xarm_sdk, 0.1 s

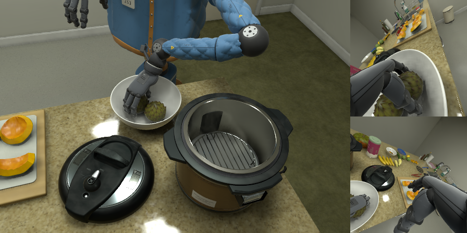R 431 27 372, 0 0 -100, 100 0 0, 96, tips 17 -13 122, 29 106 124, 6 107 125, -18 107 121. L 416 159 48, 0 -1 -100, -97 23 0, 86, tips 17 5 124, 28 -98 125, 6 -99 125, -17 -98 121. Camera 1022 589 824, -60 -27 -76, -47 88 5
right.set_servo_cartesian([431.1, 27.3, 371.6, -179.9, -0.1, 90.0])
right.set_gripper_position(850)
right.move_thumb(16.8, -12.7, 121.9)
right.move_index(29.1, 105.9, 123.5)
right.move_middle(5.6, 107.0, 124.6)
right.move_ring(-18.0, 106.8, 121.1)
left.set_servo_cartesian([415.9, 158.8, 47.8, -179.8, -0.3, -103.4])
left.set_gripper_position(766)
left.move_thumb(17.1, 4.8, 123.8)
left.move_index(28.2, -97.7, 124.9)
left.move_middle(5.6, -98.7, 125.0)
left.move_ring(-17.2, -98.0, 121.1)

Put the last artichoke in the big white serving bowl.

right.set_servo_cartesian([431.0, 27.4, 371.7, -180.0, -0.1, 90.1])
left.set_servo_cartesian([416.1, 159.4, 55.9, -179.8, -0.3, -103.4])
left.set_gripper_position(775)
left.move_thumb(17.2, 4.9, 123.8)
left.move_index(28.2, -98.7, 124.8)
left.move_middle(5.6, -99.3, 124.9)
left.move_ring(-17.4, -98.2, 121.1)
